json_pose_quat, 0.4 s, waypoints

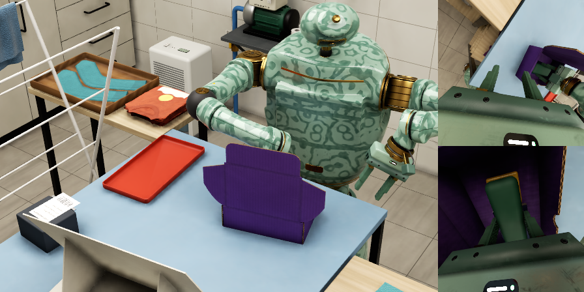R 527 -13 40, 0 -1 -100, -100 -4 0, 52. L 505 239 152, 21 -41 -89, 21 -87 45, 49. Base. Camera 1926 470 1186, -77 -35 -54, -40 92 -2
{"right": {"position": [0.527, -0.013, 0.040], "rotation": [0.003, 0.721, -0.693, 0.002], "gripper": 0.052}, "left": {"position": [0.505, 0.239, 0.152], "rotation": [0.225, 0.963, 0.129, 0.077], "gripper": 0.049}, "base": [0.000, 0.000, 0.000]}

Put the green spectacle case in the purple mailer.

{"right": {"position": [0.527, -0.014, 0.039], "gripper": 0.067}}
